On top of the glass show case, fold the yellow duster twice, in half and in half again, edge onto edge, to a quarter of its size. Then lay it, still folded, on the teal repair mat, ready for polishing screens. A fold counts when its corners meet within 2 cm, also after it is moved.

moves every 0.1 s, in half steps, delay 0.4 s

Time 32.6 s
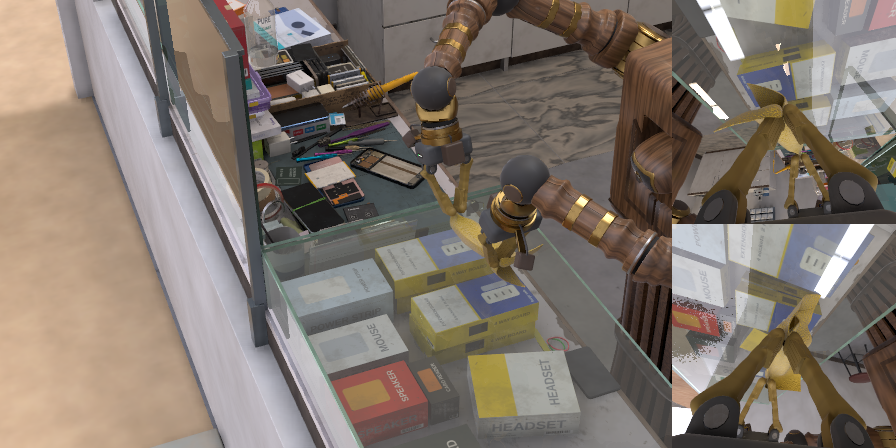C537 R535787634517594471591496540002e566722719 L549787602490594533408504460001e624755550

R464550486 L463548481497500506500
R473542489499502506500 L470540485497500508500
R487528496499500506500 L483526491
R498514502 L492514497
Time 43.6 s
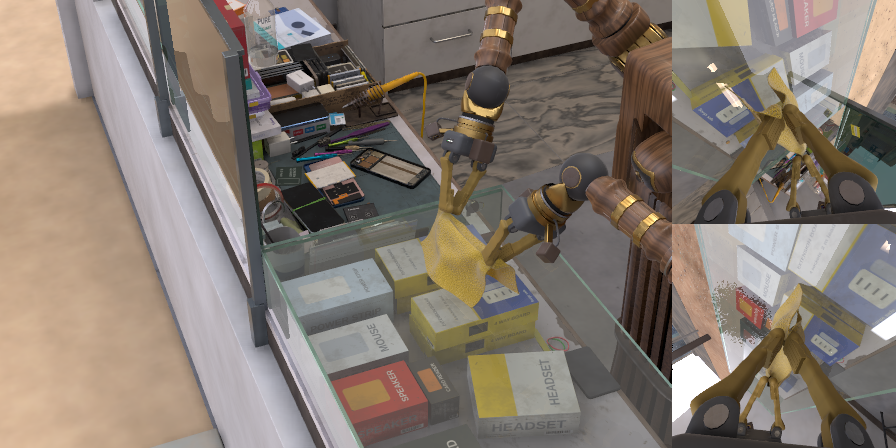C537 R534785633468580449578553534002e580703724 L548786601440580511422447466001e635755542

R496504499519500459500 L496500499519500459500e454500531
R498504500520500453500 L496502499522500453500
R500502498521498451500 L498502500522500453500
R500502498521498451500 L498502500522500453500
R500504498521498451500 L498502500522500453500e439508549
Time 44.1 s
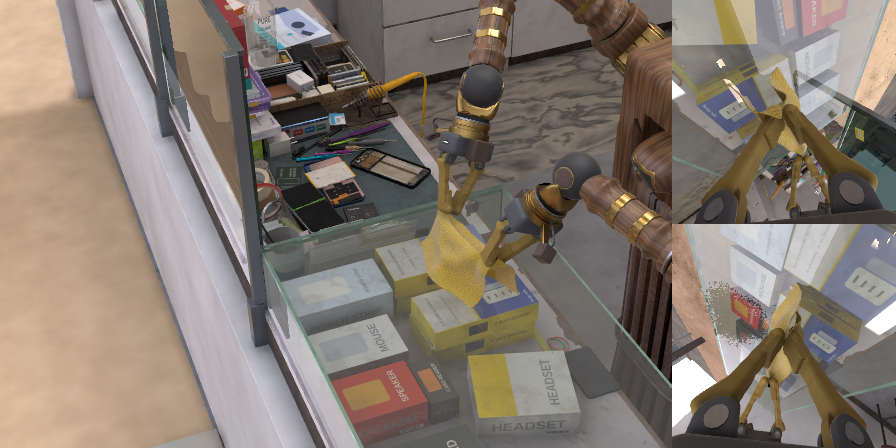C537 R533785633475584453582545535002e577706725 L547786601448584514418455464001e634754543

R500504498522500453500 L498504500522500453500
R500502498522500453500 L498502500522500453500
R502502500522500455500 L498502500522500455500
R504502503516500466500 L500500502516500466500
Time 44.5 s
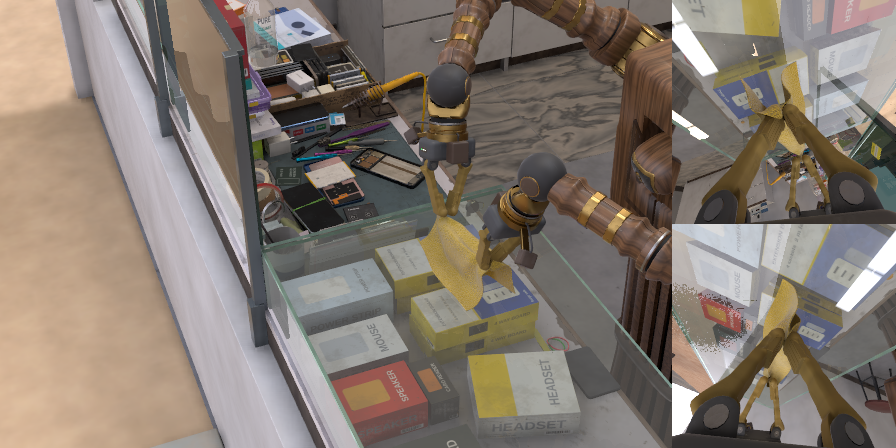C537 R532786632499593463590517539002e569717722 L546787600471593525410483461001e628753548

R506500503
hold
hold
hold
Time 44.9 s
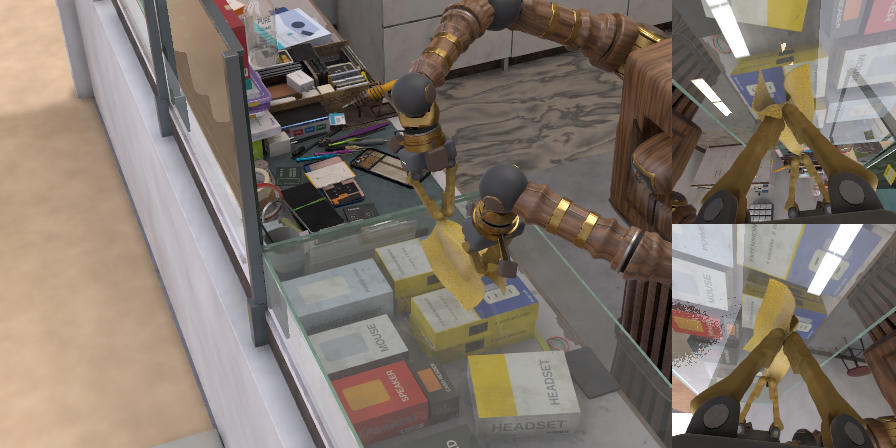C537 R531787632524594474591488540002e565726712 L545787600496593536409511460001e620753554

hold
hold
hold
hold
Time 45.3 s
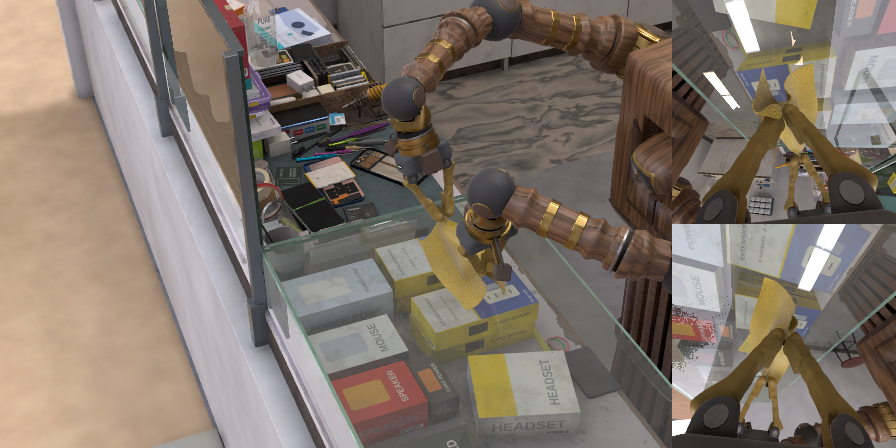C537 R532786632529593476590482540002e564729707 L545787600501592538410517461001e618753557

hold
R502502502 L502510500
R496506499 L496520497
R485510495500500502500 L485526491498500502500
R473512489497500504500 L472522485497500504500e463520540
R466514486497500508500 L463518481497500508500
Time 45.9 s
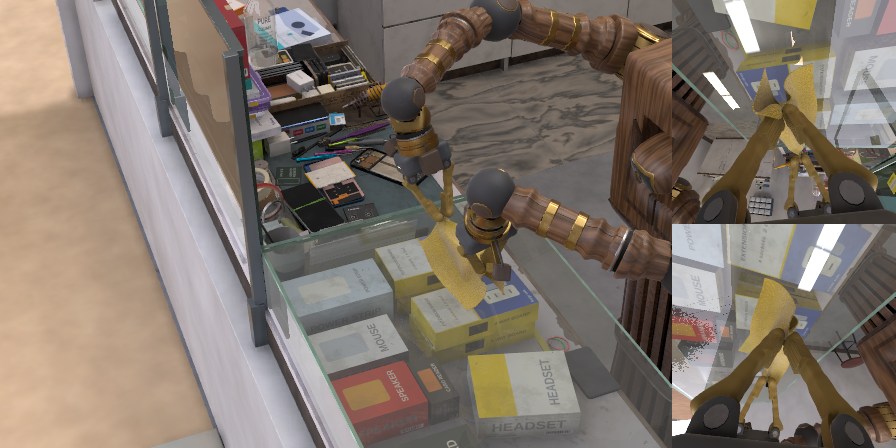C537 R531786632529593476590482539002e564729707 L545787600501592538410517461001e618753557

R464514486496500510500 L461514481496500510500
R475512490 L472510487
hold
R502502502
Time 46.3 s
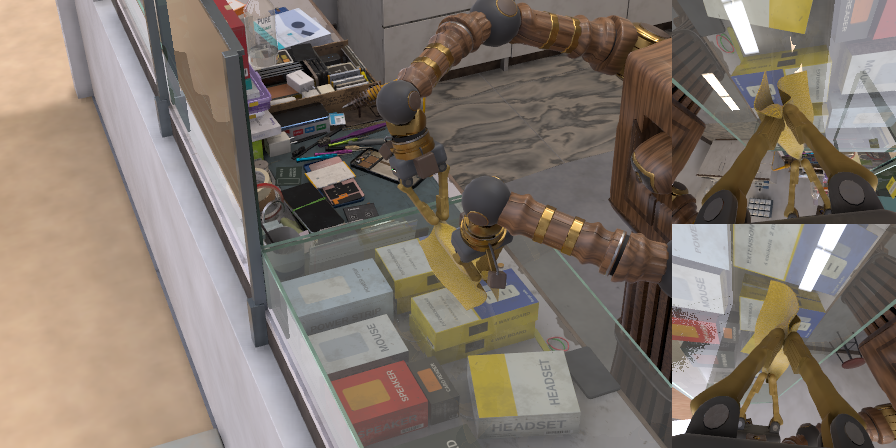C537 R529788631528593476590483540002e564731705 L543791599501593537410516461001e616754558

hold
hold
hold
hold
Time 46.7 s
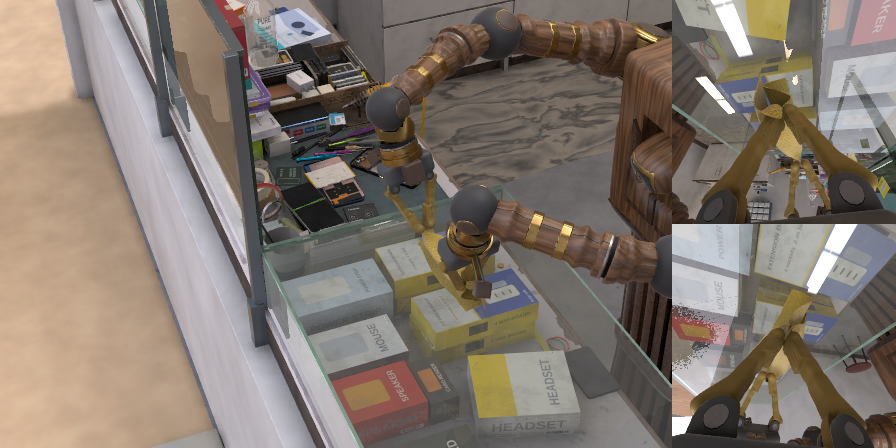C537 R523790628525593474591487540002e564734700 L537793596497593536409513461001e614755561

hold
R501496508500500502500 L490498498500500502500
R494494509497500504500 L476498498497500504500
R485496516497500506500 L463504502497500506500
R483502519497500506500 L463508506497500506500
R489504518 L474508508
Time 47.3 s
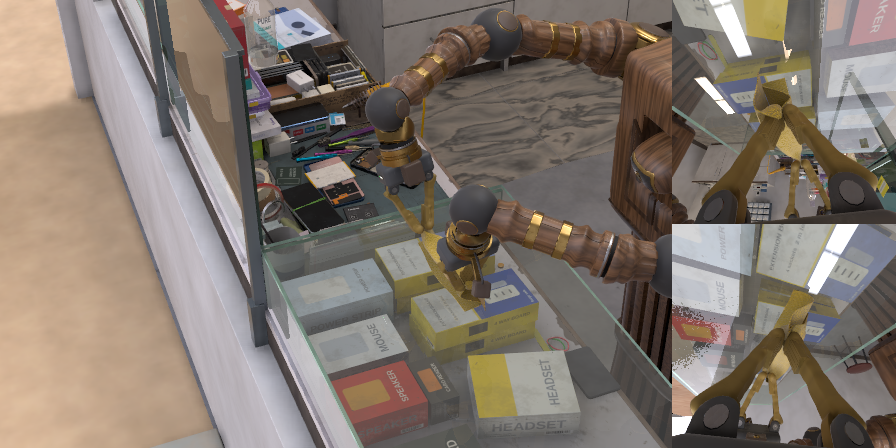C537 R523790628525593474591487540002e564734700 L536793596497593536409512460001e614755561

hold
hold
R509500508
hold
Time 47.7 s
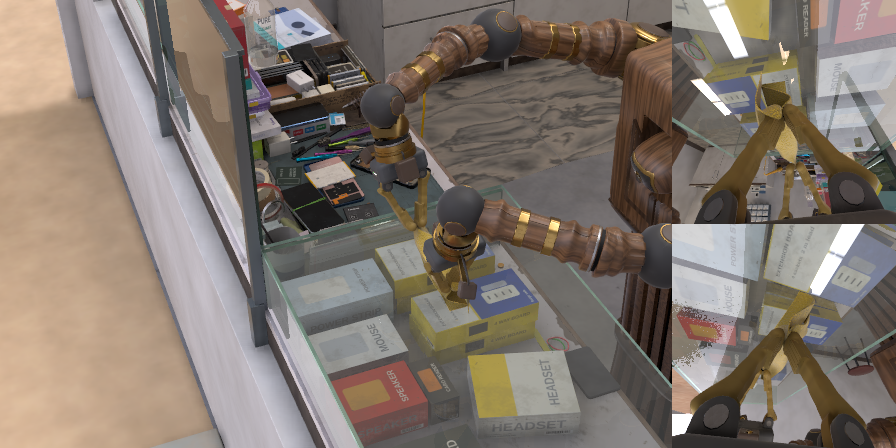C537 R519789629523594473591490540002e563735700 L530794596495594535409510460001e610754566

hold
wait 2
R513502506
hold
hold
